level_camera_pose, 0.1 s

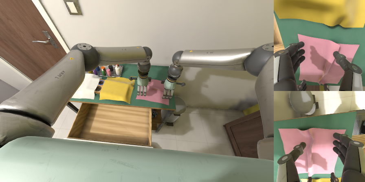R 219 647 424, 0 100 0, -12 0 -99, 77, tips 0 -48 145, 23 46 147, 0 47 147, -23 48 147. L 42 645 452, 1 100 0, 12 0 99, 81, tips 0 49 145, 23 -50 147, 0 -49 147, -23 -50 147. Base. Head 5 56. Camera 1489, 0 83 56, 100 0 0
R555662356500600500488500401077t500500500i500500500m500500500r500500500 L511661363501600500512500599081t500500500i500500500m500500500r500500500 B500500500 E500500

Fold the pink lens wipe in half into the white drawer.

R554662352500600499485499401071t500502500i500495500m500495500r500496500 L510662361501600500513500599074t500497500i500503500m500505500r500503500
